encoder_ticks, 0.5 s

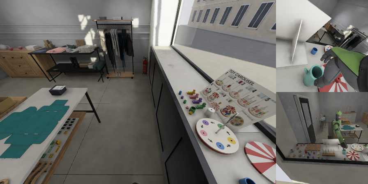R joints -59 109 41 91 50, 347 -592 122, 0 9 -100, 33 94 8, 68, tips 15 5 124, 24 88 125, 6 89 125, -10 40 66. Torso joints 753. Base. Camera 131 29 603, 73 26 -63, 34 -94 0
1376,3285,2516,3082,2616,68,15,5,124,24,88,125,6,89,125,-10,40,66,753,0,0,2048

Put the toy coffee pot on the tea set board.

1371,3283,2530,3064,2604,68,15,6,124,24,88,125,6,88,125,-10,40,66,753,0,0,2048
